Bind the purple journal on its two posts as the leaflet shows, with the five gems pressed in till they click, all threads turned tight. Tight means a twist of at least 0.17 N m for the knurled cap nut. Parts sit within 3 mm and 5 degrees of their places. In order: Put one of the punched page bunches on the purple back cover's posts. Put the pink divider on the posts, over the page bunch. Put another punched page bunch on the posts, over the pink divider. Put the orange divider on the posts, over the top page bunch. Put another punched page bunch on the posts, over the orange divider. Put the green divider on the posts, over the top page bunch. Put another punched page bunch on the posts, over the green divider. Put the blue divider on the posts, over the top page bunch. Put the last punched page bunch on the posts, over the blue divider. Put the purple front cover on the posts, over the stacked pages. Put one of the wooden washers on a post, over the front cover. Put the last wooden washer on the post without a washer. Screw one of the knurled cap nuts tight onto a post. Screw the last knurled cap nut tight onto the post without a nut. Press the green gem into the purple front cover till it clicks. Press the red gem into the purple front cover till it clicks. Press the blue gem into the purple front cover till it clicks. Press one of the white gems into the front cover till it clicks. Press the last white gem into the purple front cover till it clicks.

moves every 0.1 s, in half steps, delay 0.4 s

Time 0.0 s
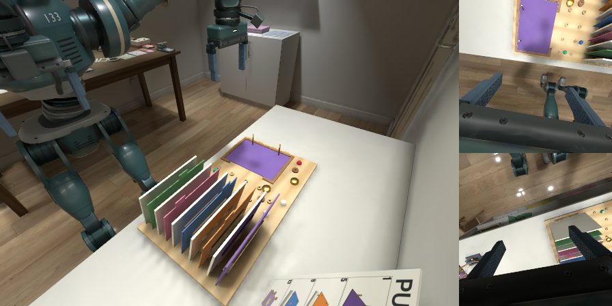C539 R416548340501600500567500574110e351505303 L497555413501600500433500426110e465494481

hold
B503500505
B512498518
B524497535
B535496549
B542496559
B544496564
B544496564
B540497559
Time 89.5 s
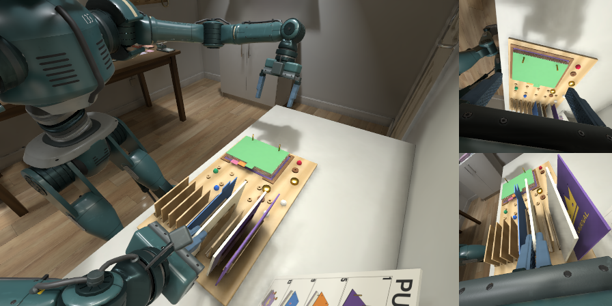C539 R483597310539555574578523441004e388551271 L534583424477593470579500439110e483541478

Re510468496
Re510468498
R500502498e512468498
Re514468500
Re510472500
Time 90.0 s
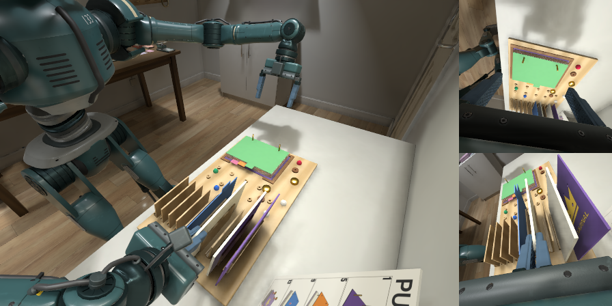C539 R483597310539555574578523441004e390544269 L534583424477593470579500439110e483541478

Re514468502
R502496498
R502488498
R508470500
R514450504500502500500e502472500 Le500500500
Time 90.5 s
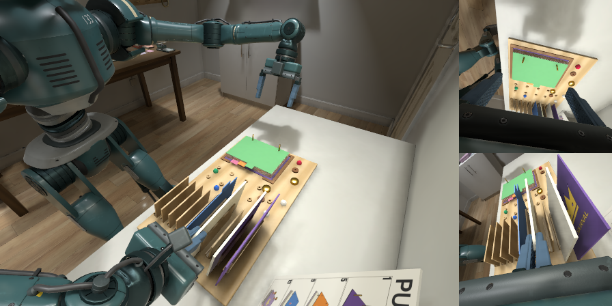C539 R483597310539555574578523442004e393535269 L534584424477593470579500439110e483541478

R530442524e520468506
R552446550e542472516
R566452568
R572454576
R572456580
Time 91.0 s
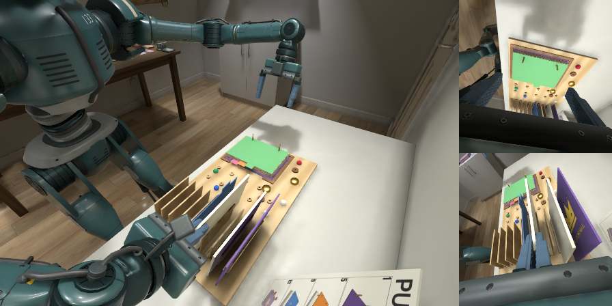C539 R486589311539556573577523441004e395529269 L535583424477593470579500439110e483541478

R572456580
R572458580
R568460582502506500500e562478552
R546474582512520500500e534482532
R518494580522538502500
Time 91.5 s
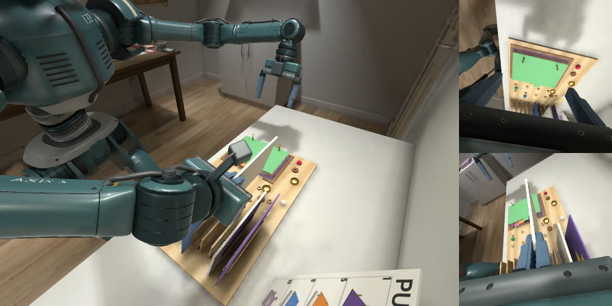C539 R504576331539556573577523441004e410523277 L535583424477593470579500439110e483541478

R496508568526544504500
R486512556524542504500
R484514542520534502500
R488510528516524502500
R494506518510514502500
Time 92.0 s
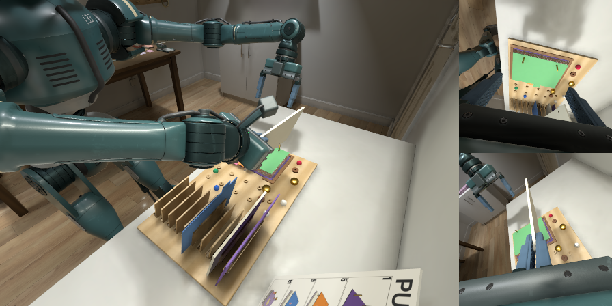C539 R517569353553548570564531430004e423519286 L535583424477593470579500439110e483541478

R496504514506510500500
R496504514506510500500
R494504514508510500500
R492506520510516502500
R492508528514522502500
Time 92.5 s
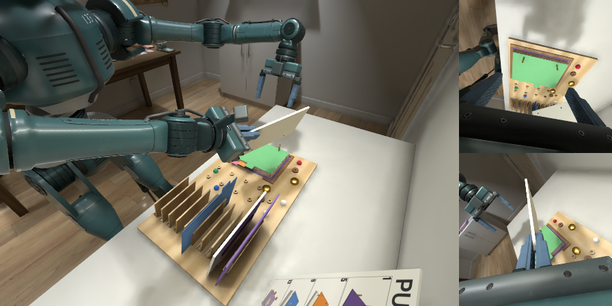C539 R514572363568540561545544422004e422521286 L535583424477593470579500439110e483541478

R488510538516528502500
R486514544520534502500
R482516548524540502500
R480518552526544504500
R480518556528548504500
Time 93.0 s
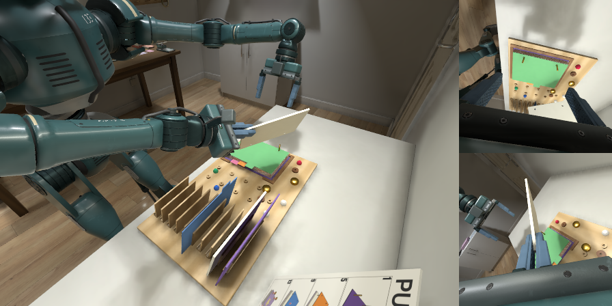C539 R512574369577535553531552421004e424524287 L535583424477593470579500439110e483541478

R480518558528550502500
R478522558528550502500e538578596
R476526560530550502500
R480524550528542500500
R486522534522528496500
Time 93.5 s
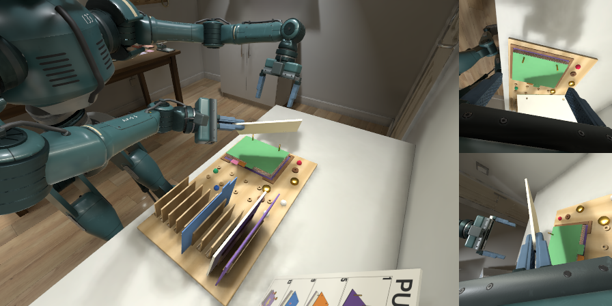C539 R507579383592529525497572430004e432541298 L535583424477593470579500439110e483541478

R492524522518516494500
R494528518518510494500
R496540518522510490500
R500554518526508484500
R502562518528504480500e476546528
